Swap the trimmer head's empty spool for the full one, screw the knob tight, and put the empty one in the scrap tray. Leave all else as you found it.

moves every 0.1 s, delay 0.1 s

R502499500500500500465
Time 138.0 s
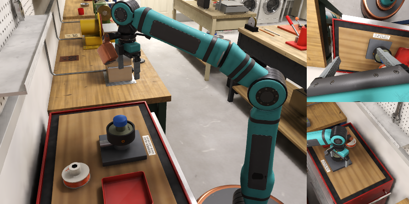C530 R477608491500600500558500419110

R501500496500504500500
R500502490500511500500
R500504484500518500500
R500506481500523500500
R500507480500524501500
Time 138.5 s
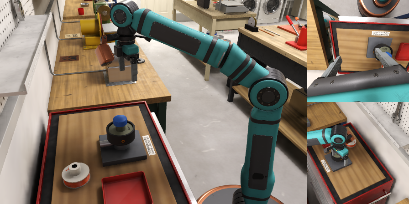C530 R477609488501600500547500412091

R499507480500524501500
R498507479500524501500
R498507480500524500500
R499507479500524500500
R499506480500524500500
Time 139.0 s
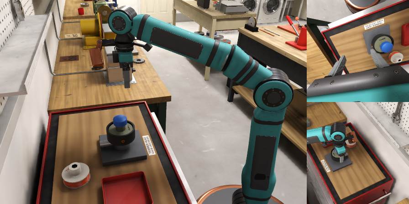C530 R475613480500600500513500401075

R500507480500524500500
R499507480500525501500
R499507480500525501500
R499506479500524501500
R499507479500524500500
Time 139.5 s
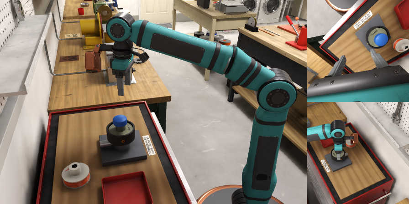C530 R475616471500600501476501403075

R499507480500524500500
R499507480500524500500
R499506480500524500500
R499507479499524500500
R499507480500524501500
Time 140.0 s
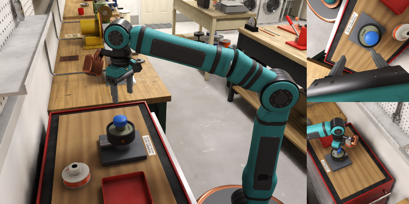C530 R474620463501600501444501417075

R499507480500524501500
R499506480500524500500
R499507480500524500500
R498507479500524500500
R499507480500524500500
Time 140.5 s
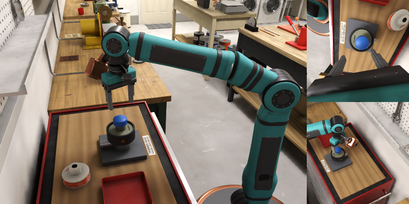C530 R472623454500600500419501442075

R499506481500523500500
R500504485500518500500
R500502491
hold
hold
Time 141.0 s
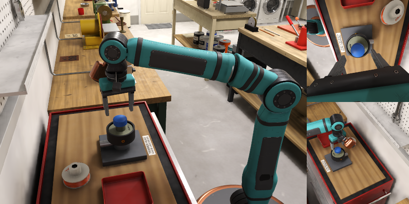C530 R472626448501600501406501465075

hold
hold
hold
R503498500
R504497500
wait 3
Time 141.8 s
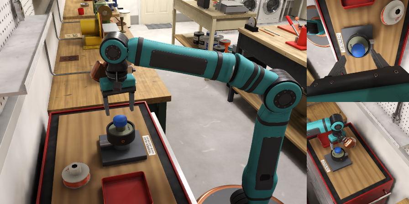C530 R472625448501600500406501465075

R501508500
R501517500
R501524500
R501524499
R501520499
R501514500
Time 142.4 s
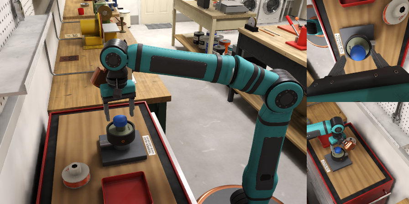C530 R472632448501600500406501465075

R501508500
hold
hold
R502499500500500501460
R502499500500500501460
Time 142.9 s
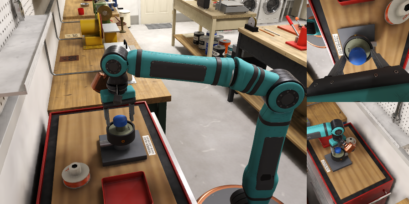C530 R472636448501600500406501465075

R502499500500500500460
R501498500500500500460
R501498500500500500490
R501498500500500500490
R501498500500500500490
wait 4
R501498499500477500500
R501498499500454500500
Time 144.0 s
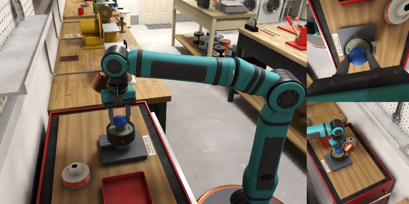C530 R472636448500600500406500465047

R501498500500435500500
R501498500500430500500
R501498500500429500500
R501497500500428500500
R501497500500428500500
